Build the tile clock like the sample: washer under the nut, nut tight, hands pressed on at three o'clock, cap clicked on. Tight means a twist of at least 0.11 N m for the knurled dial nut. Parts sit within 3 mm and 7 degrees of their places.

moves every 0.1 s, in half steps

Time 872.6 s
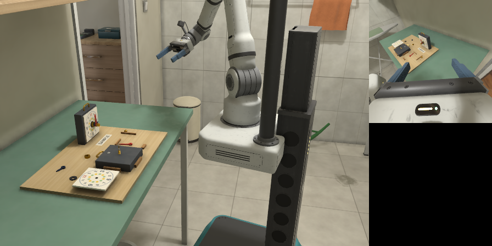C523 R479593647427542447444506582110e544506613

hold
R498500492
R493504481498498499500
R486508458498494499500
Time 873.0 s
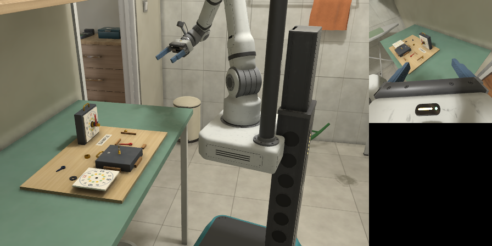C523 R478593645427542446443507582110e544506612

R478512433495492497500
R473516412495490495500
R469518398495488495500
R466520395497488495500
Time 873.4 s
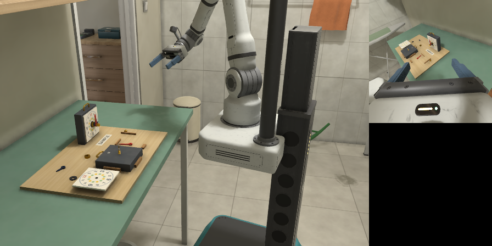C523 R472597625433542439437512577110e542504607

R466518395499488494500
R468518394503488495500
R468520394505486495500
R466520393505484495500
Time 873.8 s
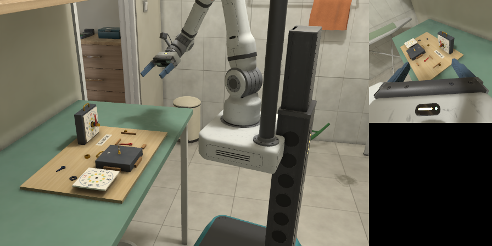C523 R465601603441546434431513571110e540503599

R466520393505484497500
R466518395508484498500
R468518394508484498500
R466520395510482498500
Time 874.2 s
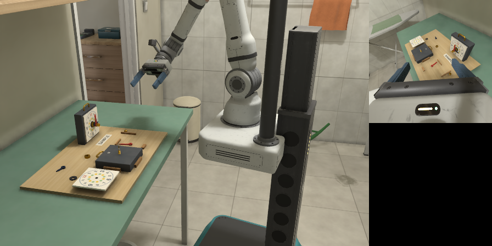C523 R458605581450551430423511563110e536502593

R466520395510482498500
R467520397510484500500
R467520397509484502500
R466518395509484502500
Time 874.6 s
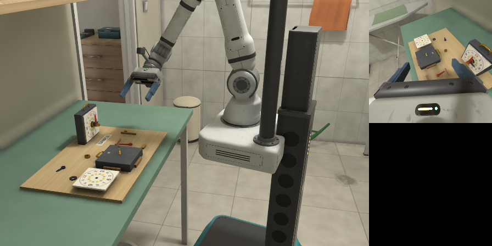C523 R451610559459556428416507554110e531503588

R464518395509484502500
R466520395509484502500
R464520395509484502500
R464520395507486504500
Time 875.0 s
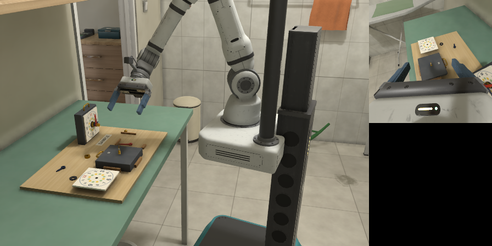C523 R444614537466560428410503544110e523505581

R464520395507488504500
R466520395505488505500
R464520395505486505500
R464524395503486505500
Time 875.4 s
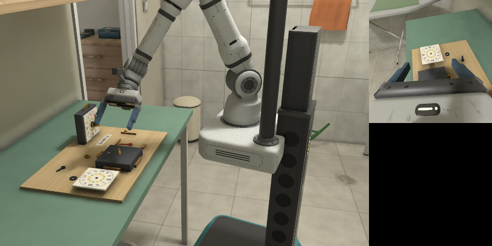C523 R438618515471562427407498536110e513509572

R465528397503486503500
R468538403500486502500
R470548410500486500500
R476554436500490498500
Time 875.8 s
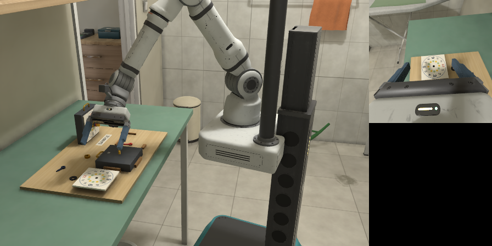C523 R432627496478563426404498526110e502517561

R485552464501494496500
R495540489501498496500
R498524499
R500512500
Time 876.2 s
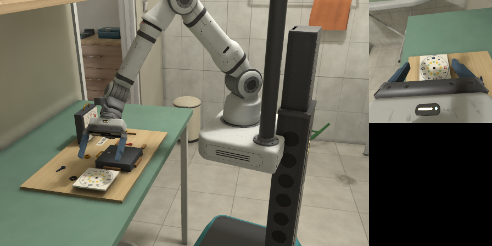C523 R430634493481564426403500525110e495523557

hold
hold
R498502500
R496510499
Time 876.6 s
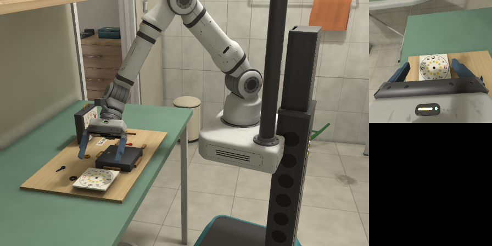C523 R430635493481564426403500525110e495524557

R493520496
R489532490500502500500
R487540489
R489544490
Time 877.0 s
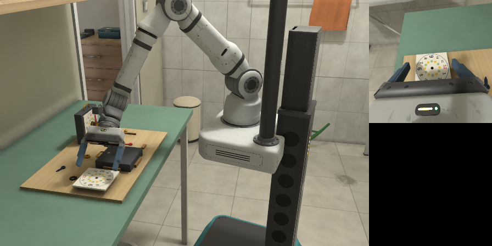C523 R428642491480564426403500526110e490528555

R492542492
R495530495
R498520499
R500512500
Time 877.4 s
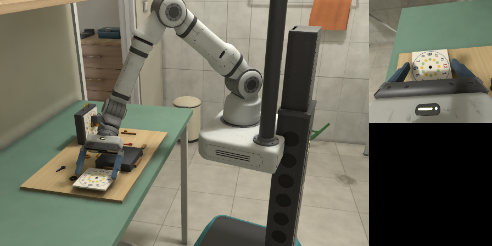C523 R427648490480564426403500526110e486533553

R502510500
hold
hold
hold
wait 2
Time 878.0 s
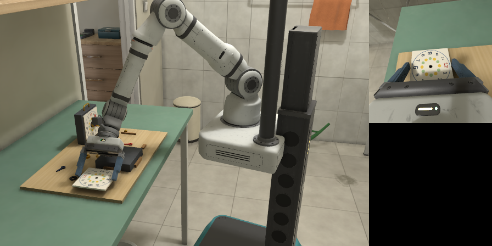C523 R427649490480564426403500526110e486534553

R500500500500500502460
R500500500500500502460
R500500500500500500460
R500500500500500500490
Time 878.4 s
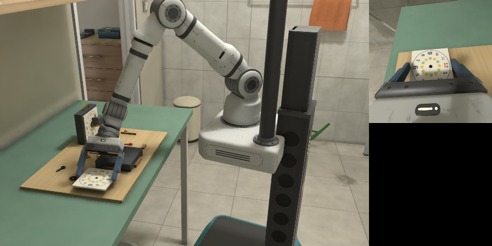C523 R427649490480564426403499526108e486534552

R501494504500500500490
R502484508500500500490
R506468517
R511450530
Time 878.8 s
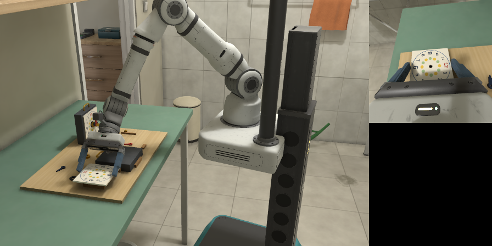C523 R428645493480564426403499526108e487531554

R519442551
R528446572
R535462586
R537480594
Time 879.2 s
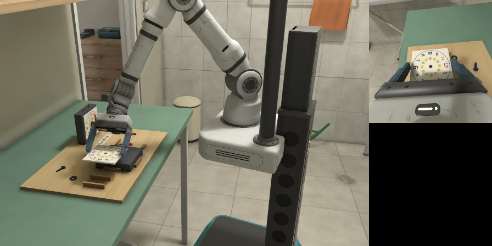C523 R434635508480564426403499526108e495522563

R536494590
R532500581
R525504562
R517506543
